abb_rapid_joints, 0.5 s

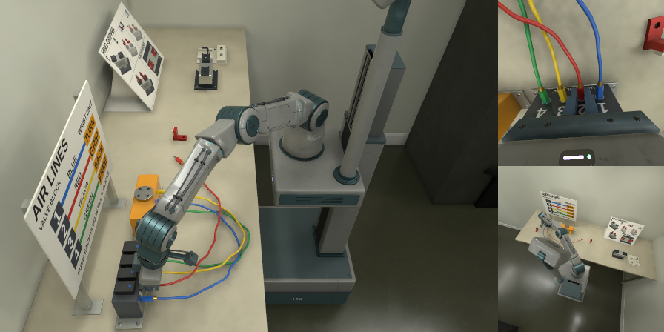R joints -45 62 25 45 -33 70 64, 515 568 59, 20 2 -98, -3 100 1, 12. Torso joints 480. Base. Camera 306 1050 976, -4 -70 -71, -100 2 4
MoveAbsJ [-45.1,62.3,24.8,44.7,-32.9,70.4,64.4], vmax, fine, tool0;
g_MoveTo 11.8;
Set_torso [479.9];
Set_base [0.0,0.0,0.0];

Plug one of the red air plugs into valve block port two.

MoveAbsJ [-45.3,62.6,24.6,43.8,-32.9,71.1,64.2], vmax, fine, tool0;
g_MoveTo 26.8;
Set_base [-0.3,0.0,0.1];
